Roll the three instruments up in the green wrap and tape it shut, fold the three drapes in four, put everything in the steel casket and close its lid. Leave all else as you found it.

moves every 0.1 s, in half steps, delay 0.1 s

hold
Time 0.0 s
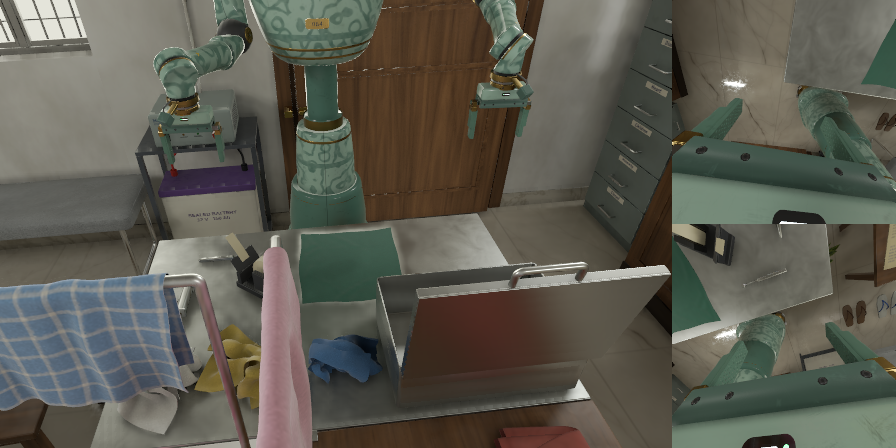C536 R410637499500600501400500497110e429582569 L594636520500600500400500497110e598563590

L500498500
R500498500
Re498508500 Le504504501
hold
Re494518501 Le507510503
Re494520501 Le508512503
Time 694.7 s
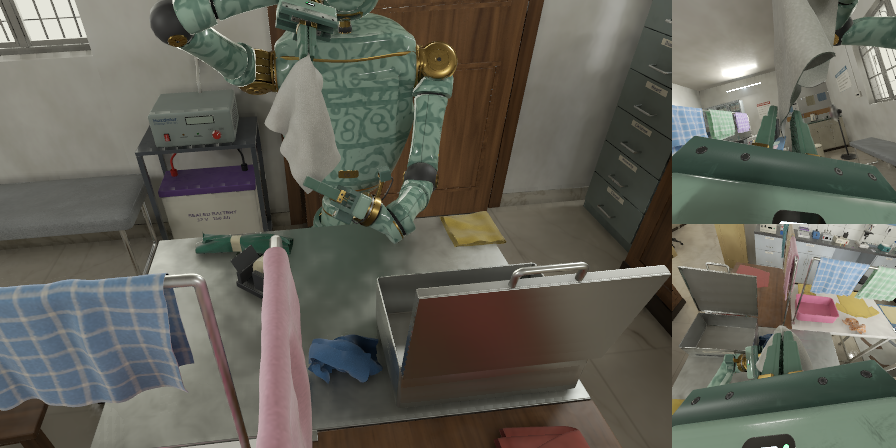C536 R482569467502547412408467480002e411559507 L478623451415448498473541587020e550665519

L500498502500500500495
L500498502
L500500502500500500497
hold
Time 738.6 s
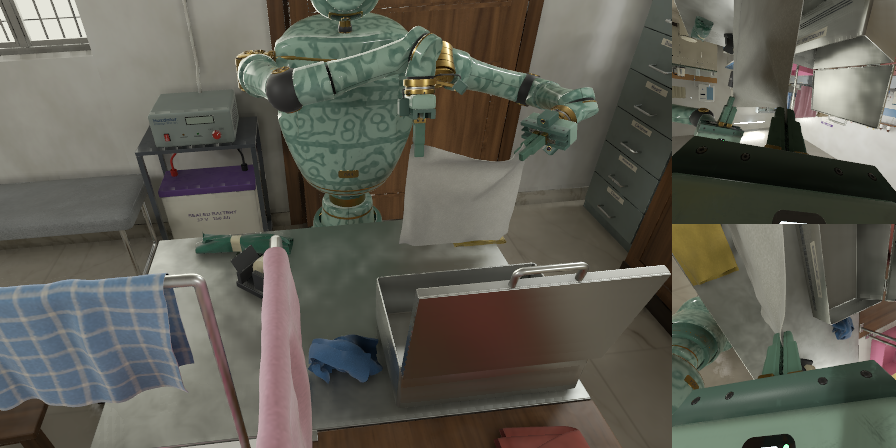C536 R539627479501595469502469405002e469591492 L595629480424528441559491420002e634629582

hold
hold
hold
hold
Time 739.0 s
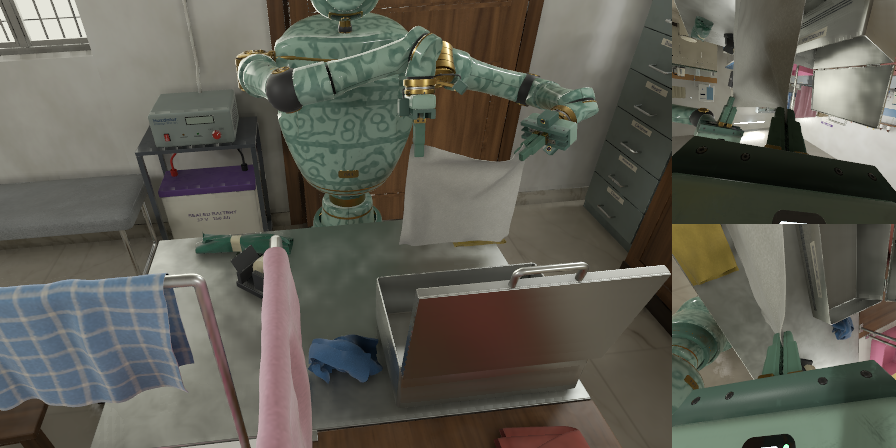C536 R539627478501595469502469405002e469591492 L595629480424528441559491420002e634629582

hold
hold
hold
hold
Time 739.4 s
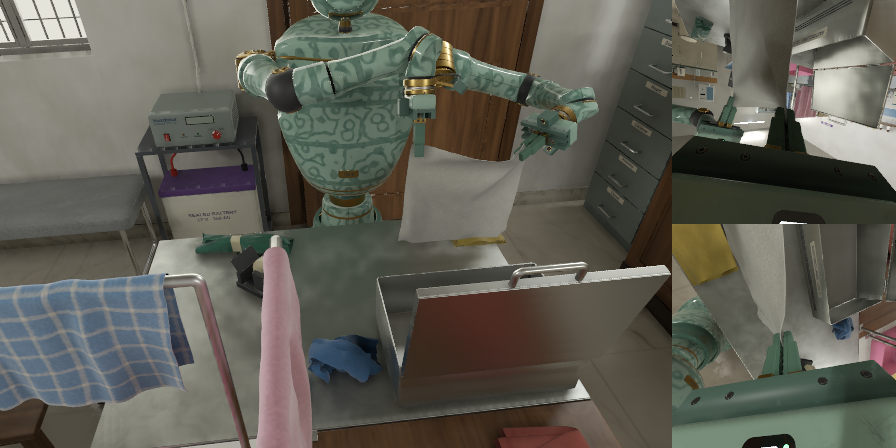C536 R539627478501595469502469405002e469591492 L595629480424528441559491420002e634629582

hold
hold
hold
hold
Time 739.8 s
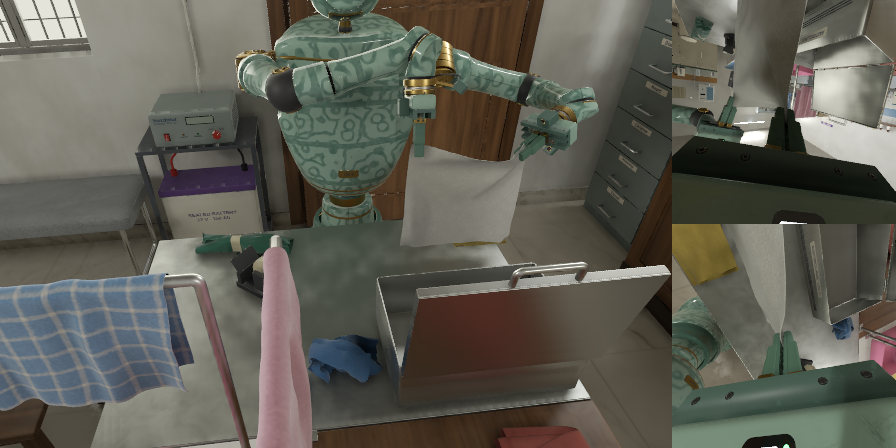C536 R539627478501595469502469405002e469591492 L595629480424528441559491420002e634629582

hold
hold
hold
hold
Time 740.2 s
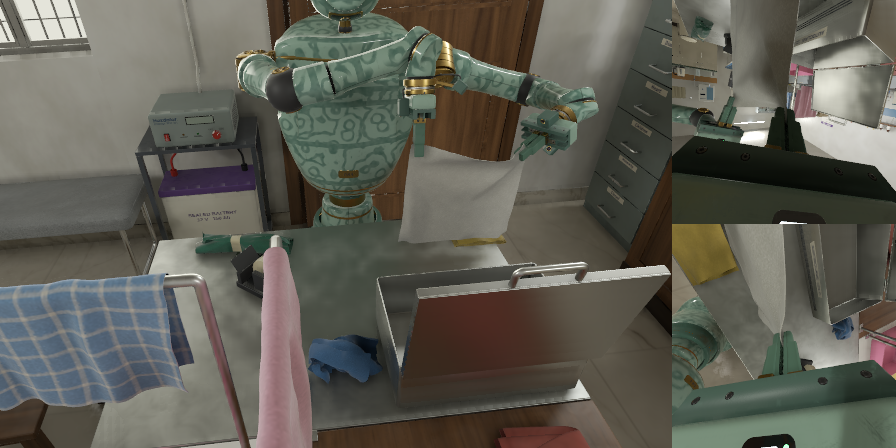C536 R539627478501595469502469405002e469591492 L595629480424528441559491420002e634629582

R505506493504498497500 L507496493
R510516484507496495500 L512496482500502502500
R510530468507496493500 L510514468
R506540455505498493500 L506534457502502498500e508496456
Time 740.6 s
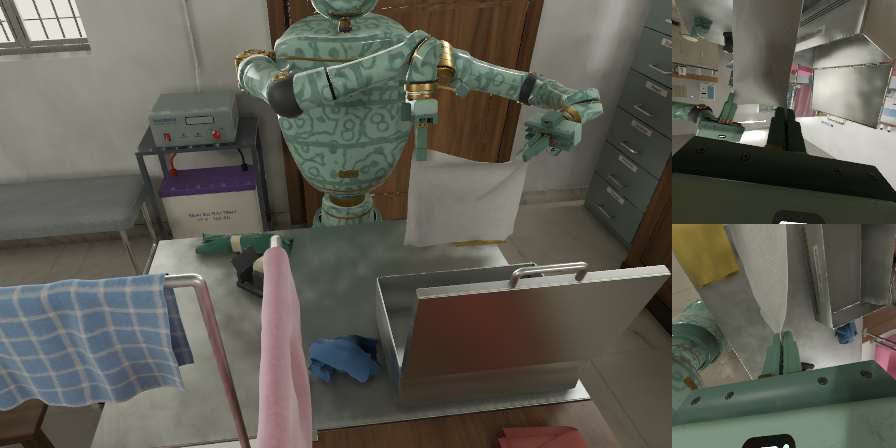C536 R541629476504596472503472404002e470594492 L597629477423527442558492419002e635628580

R503542451505500495500 L503542451502504498500e503510449
R501544449503500495500 L505544449499504496500e500514443
R502556443503498493500 L504558443497506492500e495520436
R501572435503498492500 L505572437494510489500e481544424
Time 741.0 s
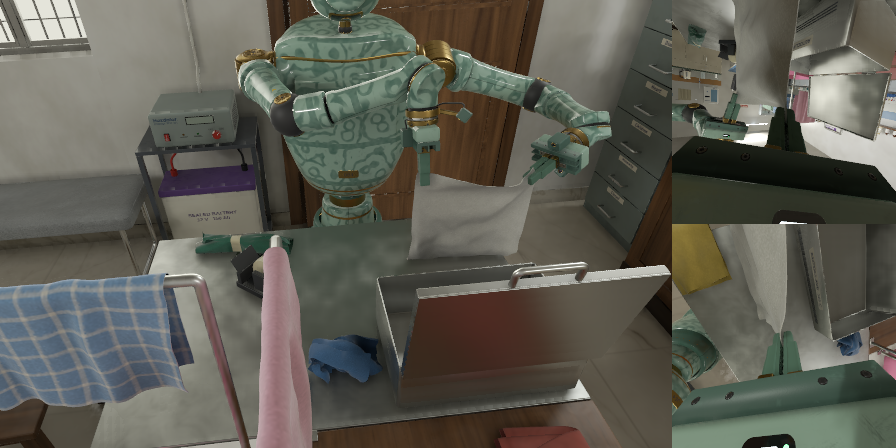C536 R542638467507597476503476403002e470605491 L598637468422528445555491417002e636628570

R502578429503498490500 L504578431490514487500e465566410
R502576429499498490500 L502578429488518486500e455562401
R502570431493498493500 L500572429484520484500
R501560437490500497500 L499562437482522484500
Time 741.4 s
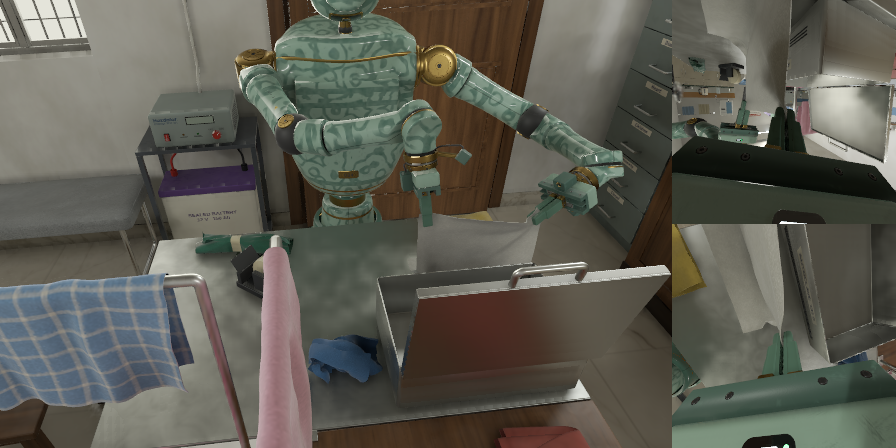C536 R542656450514597479503478403002e471617493 L598655451418532453543480412002e630640551

R498536460 L499538462488516488500
hold
hold
R498498502
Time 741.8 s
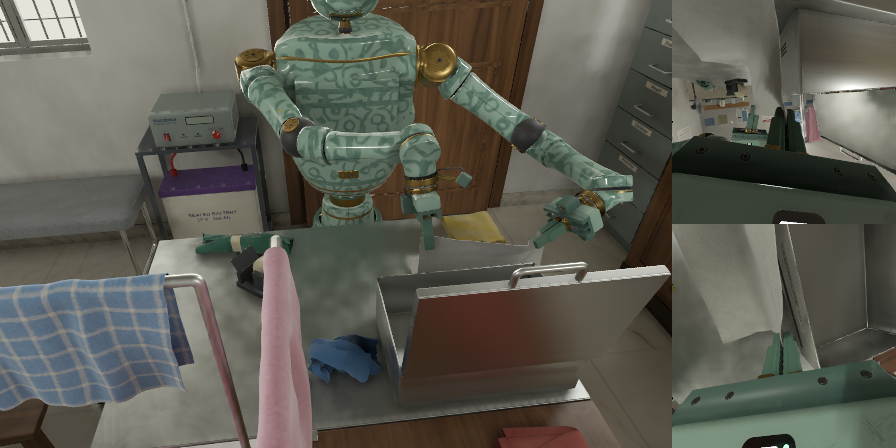C536 R542663443514596475503474403002e474620494 L598662444416534458533471410002e622643536

hold
hold
hold
hold
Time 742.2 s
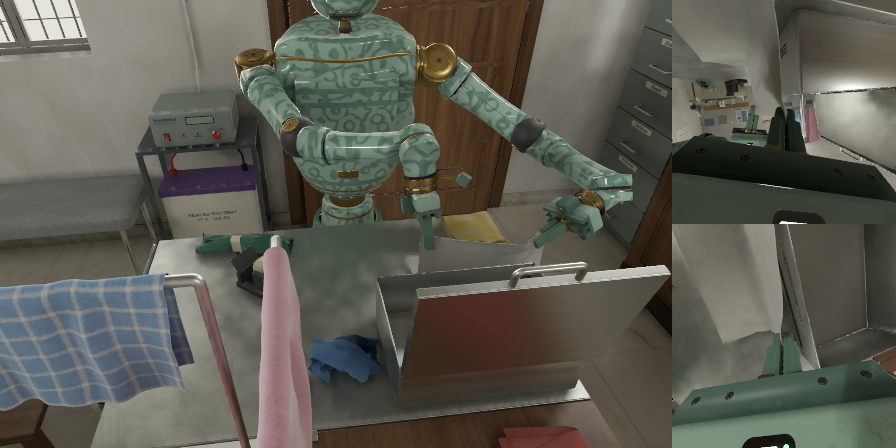C536 R542663443514596475503474403002e473620494 L598662444416534458533471410002e622643536

hold
hold
hold
R499506508496500501500 L499506510491508495500
R500512514490500499500 L499512518482516488500
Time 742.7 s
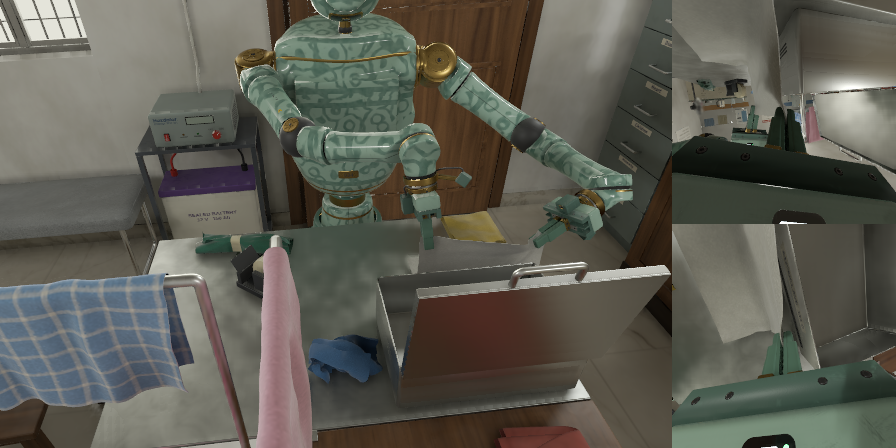C536 R542663443514596474503474404002e473620494 L598662444416534459532470410002e622643536

R498516516490500499500 L501514520480520487500
R499516518490500499500 L501514522480520485500
R498516516490500499500 L501516522480520485500
R499516518490500499500 L501516522480520487500
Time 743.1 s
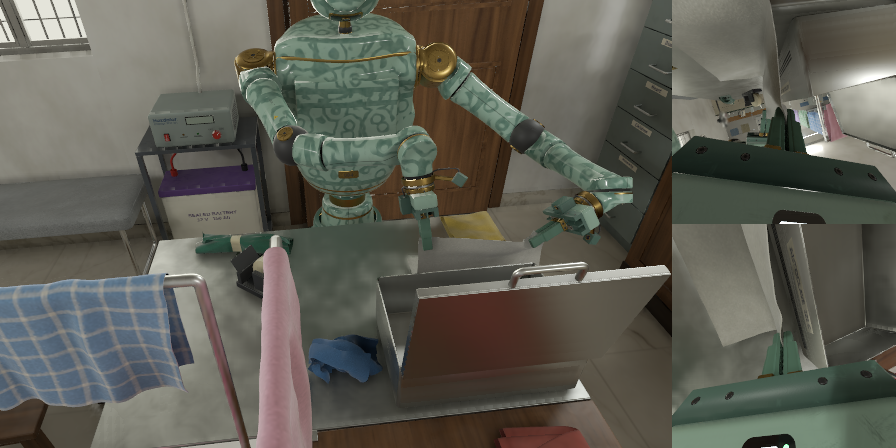C536 R542667447515593467503466406002e469625494 L598666449414537465515454413002e622644536

R499516520490500499500 L499516522480520489500
R497518523490498499500 L499518522480520489500
R497520523490498499500 L499520524480522491500
R497520523490500499500 L500520526480522491500
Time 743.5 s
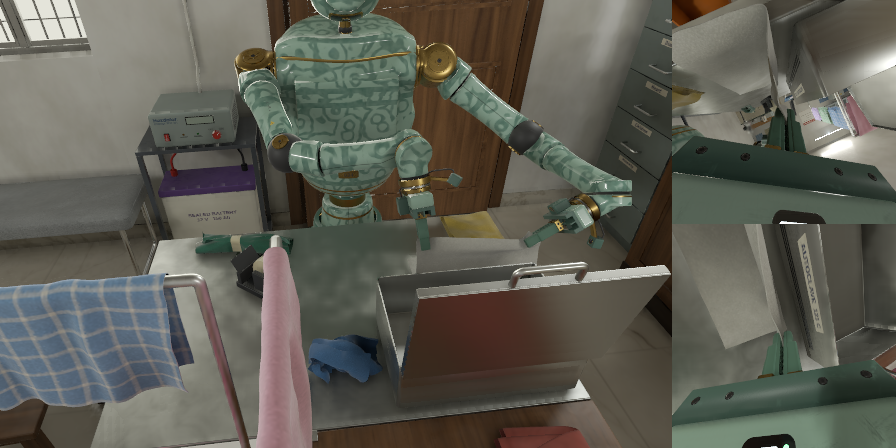C536 R542671451516590460503459409002e465630494 L598670454412540473498440420002e621645536

R497520523490500501500 L501520524480520491500
R498518525490498501500 L501520524480520491500
R498520525490498499500 L499520524480520491500
R497520523490500499500 L499520524480520491500
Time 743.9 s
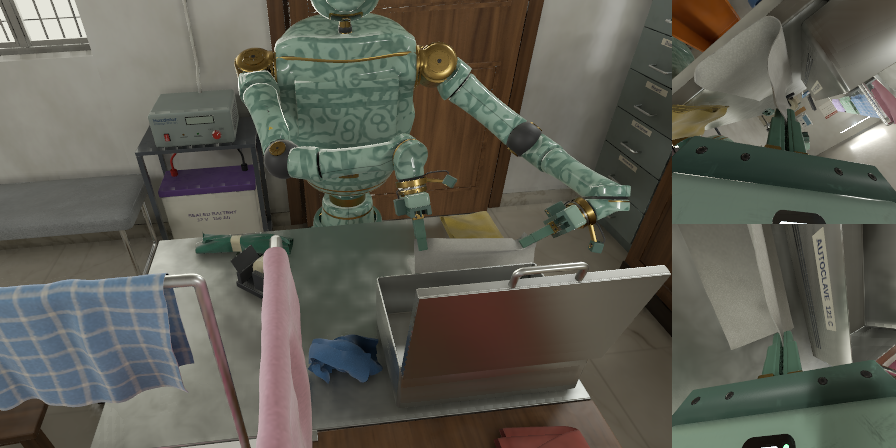C536 R542675456516587453504452413002e463634495 L598675459411542480482429432002e621646537

R499520518490500499500 L501520522480520491500
R498520514490498499500 L501518518481520493500
R498520514490498501500 L500518514479520495500
R498520514490500499500 L500518514479520495500
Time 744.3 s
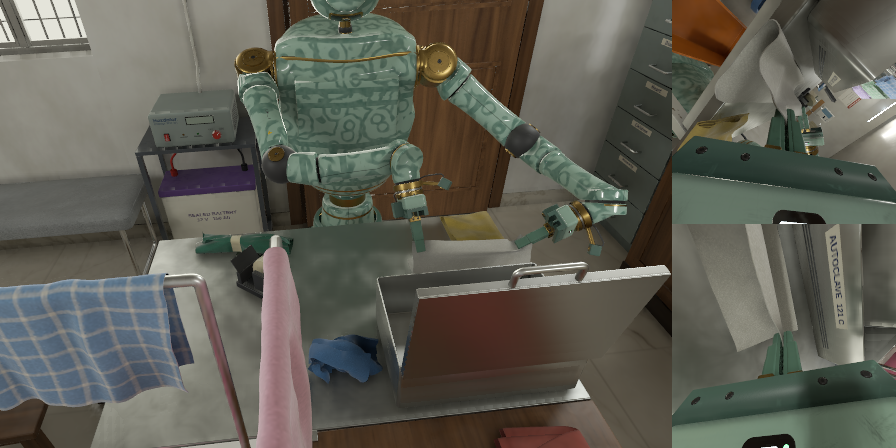C536 R542679459517583447504446416002e461638496 L598679463411544486470422445002e620648537

R498520514490500499500 L500520516481518495500
R498518514490498499500 L500520516481518495500
R498520516490500499500 L500520516481520495500
R498520516488500500500 L500520516479520495500
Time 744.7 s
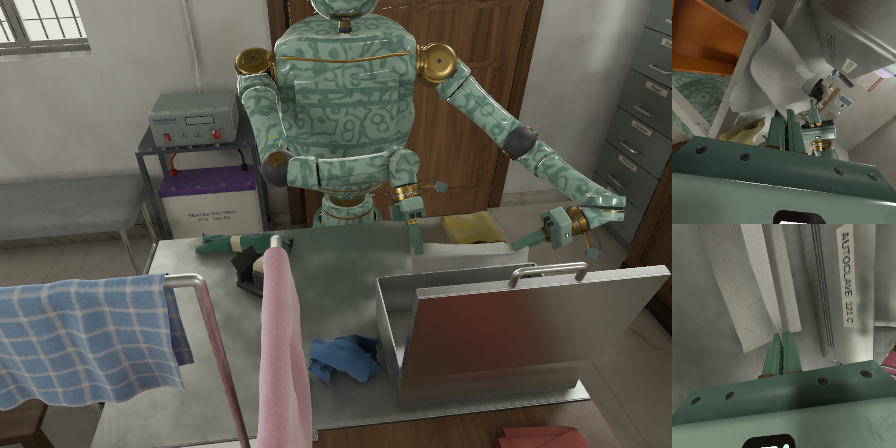C536 R541684463518578440505439421002e460642498 L598684466411546493459416465002e618649536

R498522516488498500500 L500522516479522497500
R498526516488498500500 L500524516479524497500
R498528516486498500500 L500526516479524497500
R500524516486498500500 L500524516479522497500
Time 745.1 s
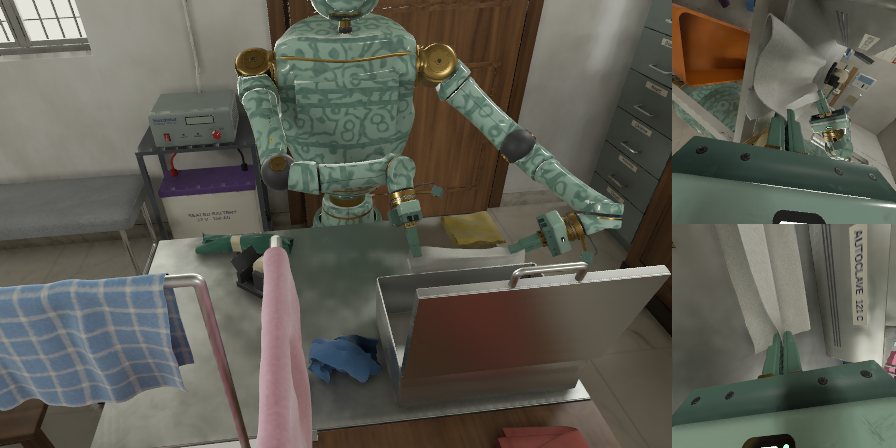C536 R541690466519572434505432427002e459646500 L598689470412547501453413486002e616650534

R499514510492498499500 L499514510488512498500
L499504504496504499500
hold
hold
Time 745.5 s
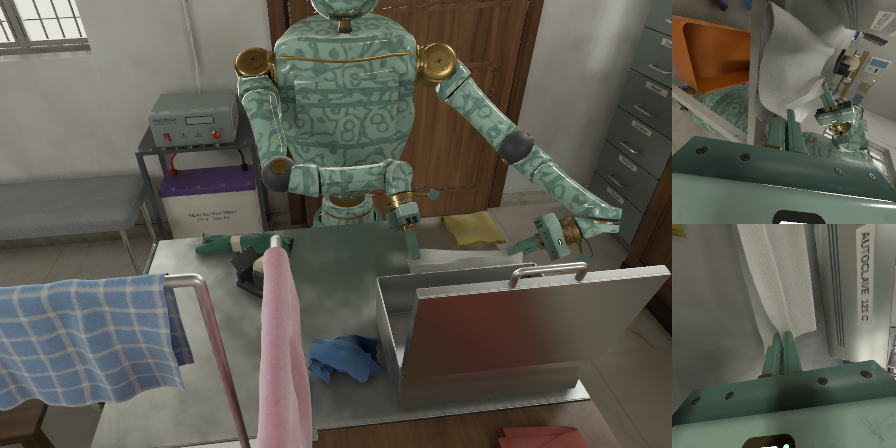C536 R541693468520569430506428431002e459648501 L598692472412548504452412497002e615651533

hold
R500486500504502499500 L500486500508492501500
R500474498510502501500e501484490 L500472498518482501500
R500468498512502500500e500480488 L501468496523478503500
R500468498510502501500 L501470496523478503500
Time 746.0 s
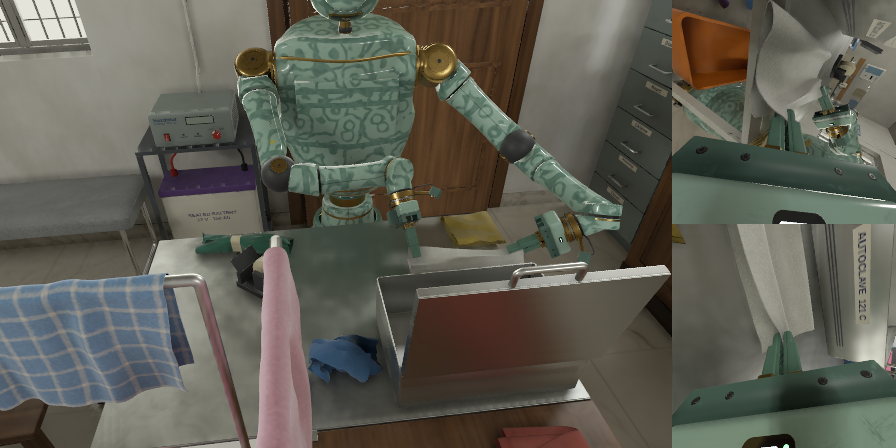C536 R541690468519571433505431428002e459647500 L598689471412548502452413488002e617650535

R498468498510502503500 L499470496521478503500
R498468498510502503500 L500468498521478503500e511498521
R500468498512502500500 L502468498521480503500e511496519
R499470496512502500500 L501470496523480505500
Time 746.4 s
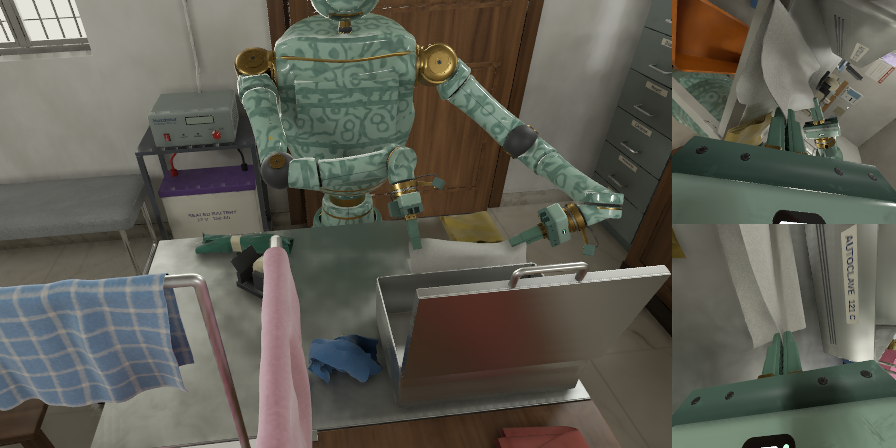C536 R541683467518577439505437422002e459643499 L598683470412546495458416466002e620649539

R499470490512502500500 L500470488523478507500
R499470482512502502500 L501470482523476507500
R499470480512502502500 L501470480521476507500
R499472480512502500500 L501470478521476507500
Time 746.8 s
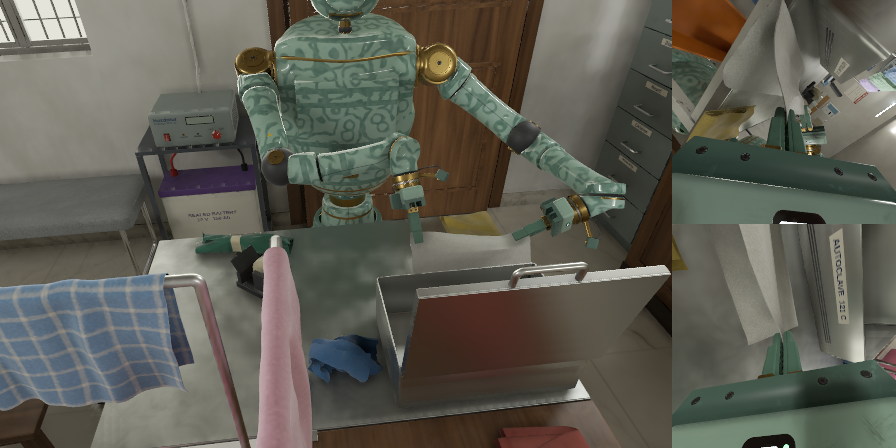C536 R541677465517583446504445417002e460640497 L598676468411544489468422446002e622647542

R499470478512502500500 L501470478523476507500
R499470478512502500500 L501470478523476509500
R499470480512504500500 L501470478522476509500
R501472480512504502500 L502470475521478507500
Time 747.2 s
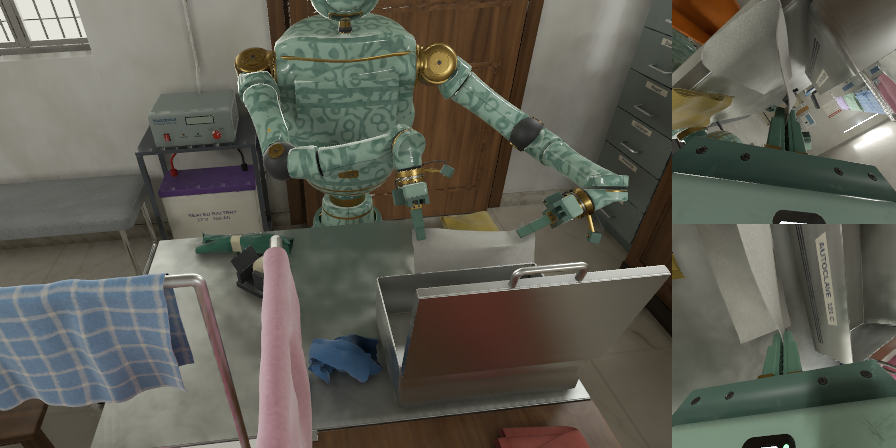C536 R541670460516587454503453412002e462635495 L598670463411542481484432429002e624645542

R501476476510502503500 L502476475519478507500
R501484476510500501500 L502482473520480509500
R498486474510500499500 L502484473518480512500
R498486472510500501500 L500484472518480512500
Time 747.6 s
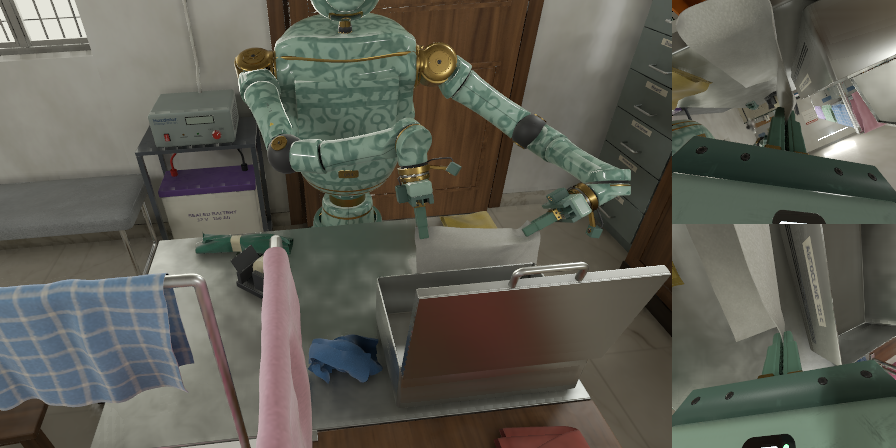C536 R542666455515591462502461408002e465630494 L598665457412540473500444417002e625643541

R500486474508500501500 L500486474518480510500
R500484474508500501500 L502486473518480510500
R500486474510500501500 L502486473518480510500
R500486474510500501500 L500488474518480510500
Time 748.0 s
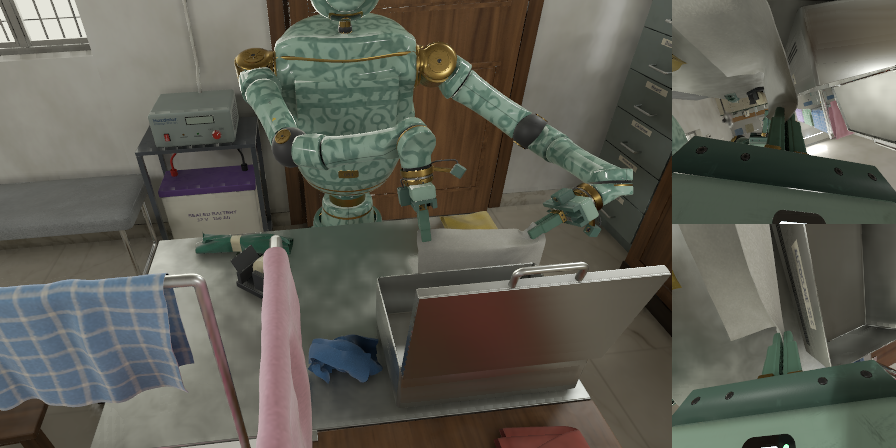C536 R542663449515594469502468405002e469625494 L598662451414537466517456412002e625642539

R499498476 L501498476513484508500
R501508478 L501508480507490505500
R501516478500500500500 L501514480505492503500
R499516480 L501514482505492503500
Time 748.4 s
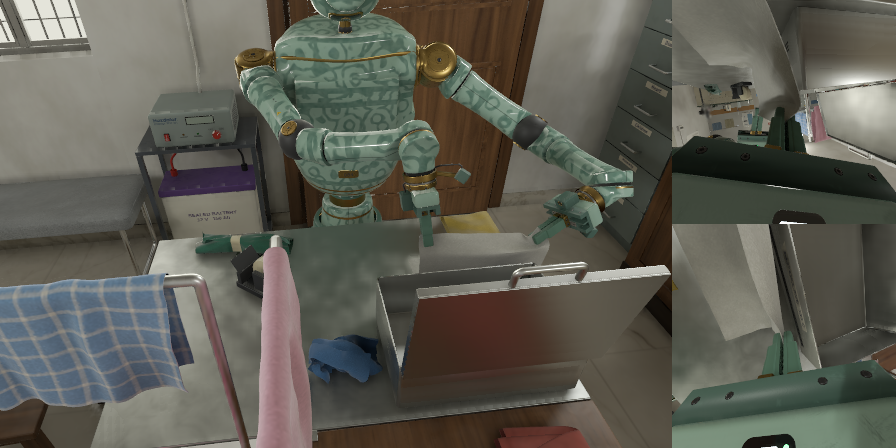C536 R542662443514595474502473404002e473621495 L598662446416535460529467410002e623642537

R498508486 L501510490502494502500
L500502498
hold
hold
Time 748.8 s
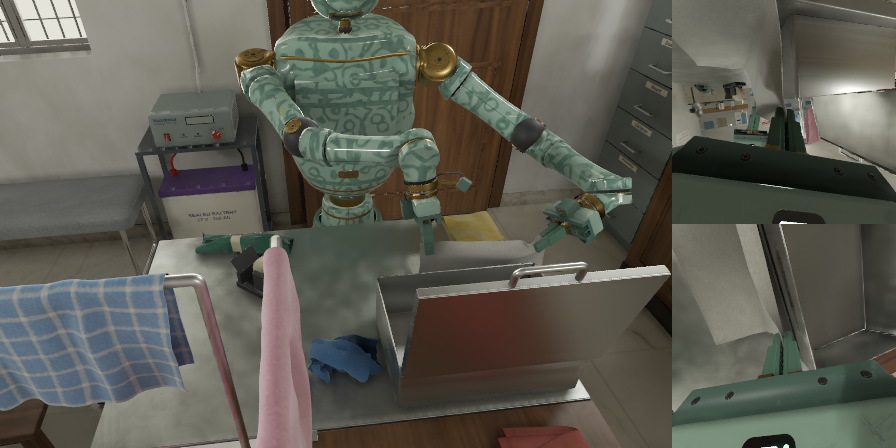C536 R542664440515595474502473404002e475621495 L598664443417535457533469411002e622643535

hold
hold
hold
R501506492502500500500 L501506492502496502500
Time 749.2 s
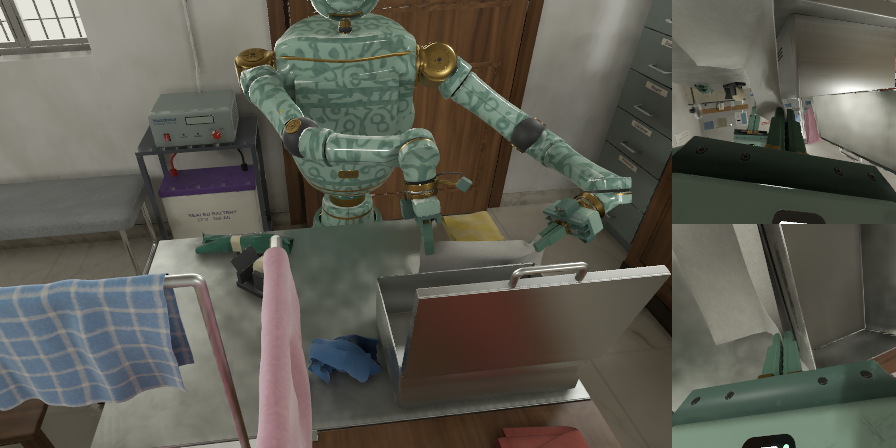C536 R542664440515595474502473404002e475621495 L598664443417535457533469411002e622643535

R502514486 L502512486
R500512500498500500500 L502510498493506497500
R499506518492500499500 L499506518484516490500
R496504529490500499500 L498504531480522487500
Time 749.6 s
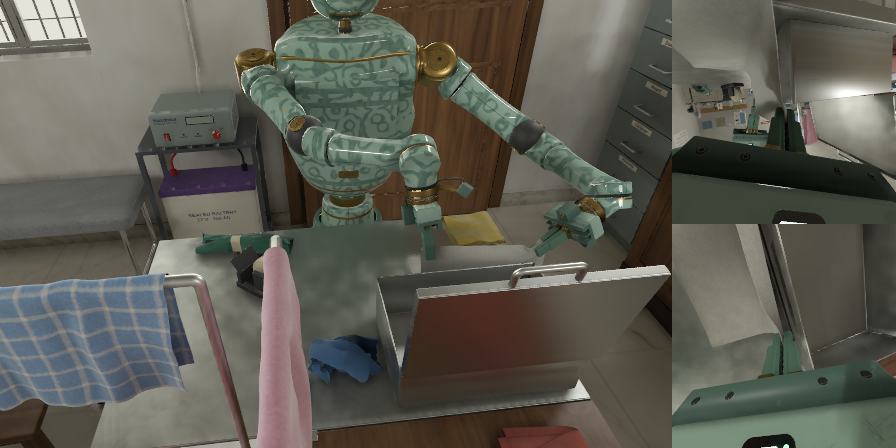C536 R542666439515596475502474403002e476621496 L599666441417534457534469411002e621643533

R497506533490500499500 L501504532480524485500
R498506531490500499500 L502506530480524485500
R498506529490500501500 L500506528482524486500
R498508525490500501500 L500506526482522488500
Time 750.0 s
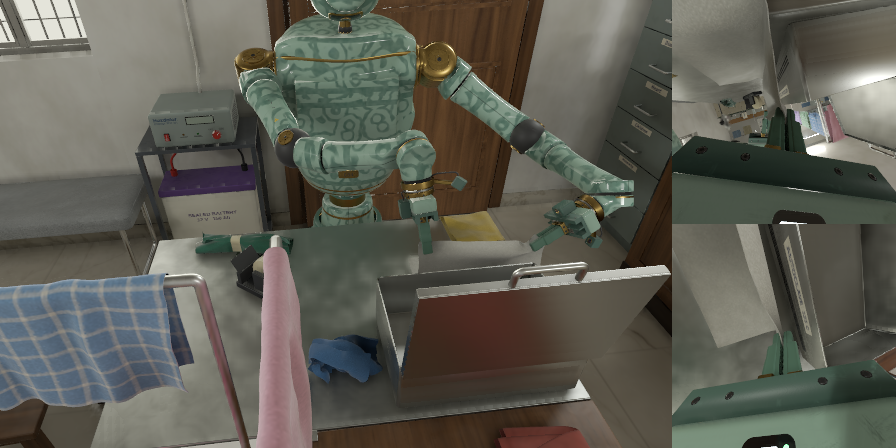C536 R542668445516593467502466406002e469628495 L599667447414537465516454413002e621643534

R499510522492500499500 L499508524482518490500
R497510521492500499500 L499510522482518490500
R497510523490500501500 L499510522482518490500
R497510523490498501500e488510500 L501510522483518492500
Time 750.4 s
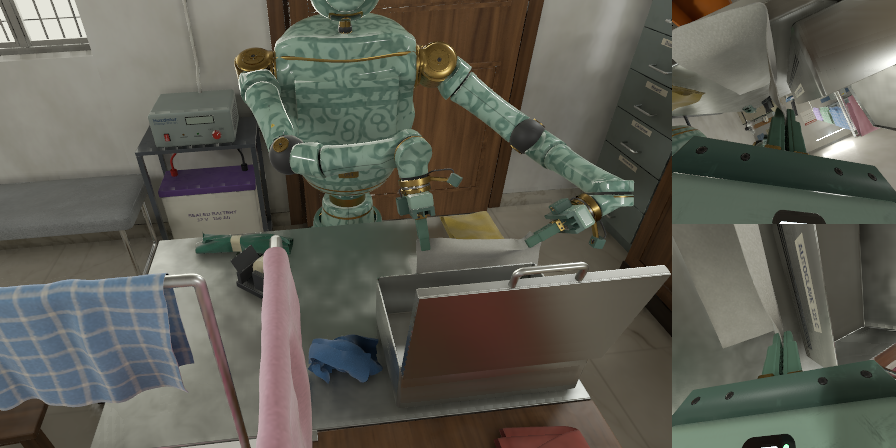C536 R542670450516590460502460409002e466632495 L598669452412540473498441419002e622644535

R499510522492498501500 L501510522483518492500
R499510520492500499500 L499510522484518490500
R497512521492500499500 L499512522482518490500
R497516523490498499500 L501516522481520493500
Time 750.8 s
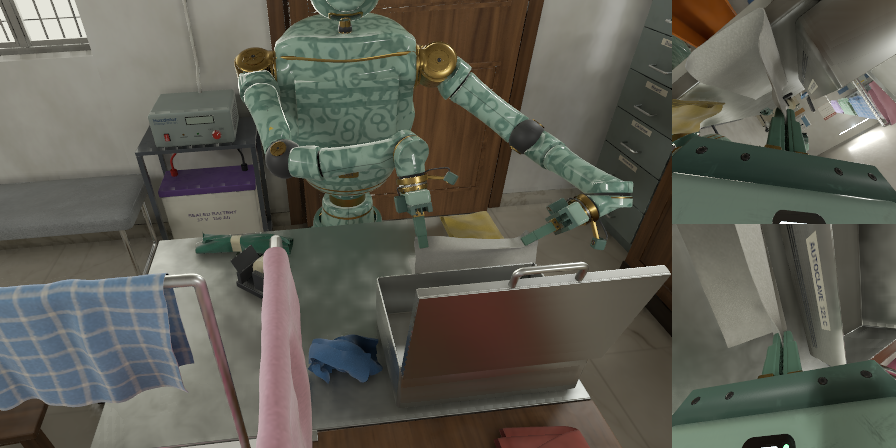C536 R542672455516587453503452412002e463635495 L598672458412543480482431430002e622644536

R497520523488498500500 L501520522479522493500
R499522522488498500500 L501522522479522493500
R497522523488500500500 L501522522479522493500
R497522521488500500500 L501522522477522493500
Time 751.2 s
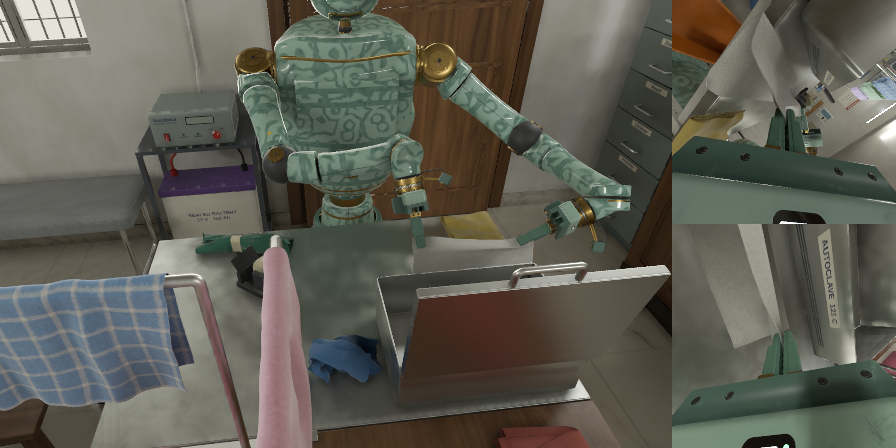C536 R542677460517583447504445416002e461639497 L598676462412545487469422446002e621646537

R497524521488498500500 L501524522477522493500
R499526518488498500500 L499526520479524495500
R498530516488498500500 L499528518479524497500
R498534516488500500500 L500530516477522497500
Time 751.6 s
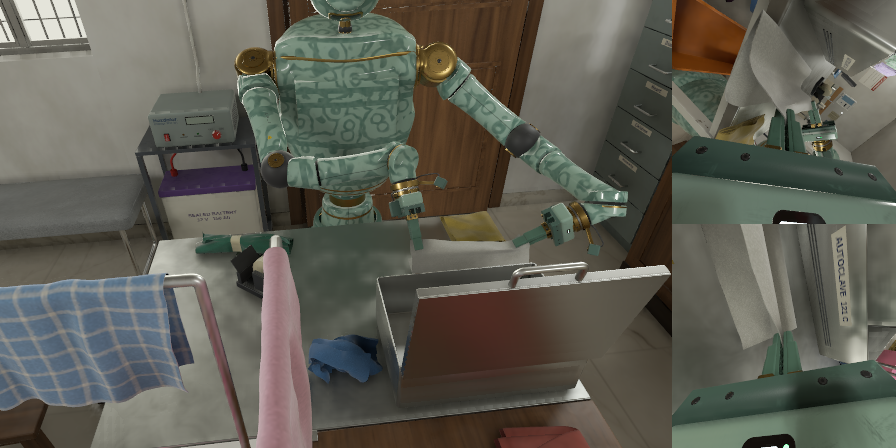C536 R541681464518578440504439421002e459643499 L599681466412547493459417463002e619648536

R500532516488500500500 L500532516477522497500
R500532516488498500500 L500532516477524497500e480512485
R498530514488498500500 L500530514479522497500
R497520510 L499518508488514498500
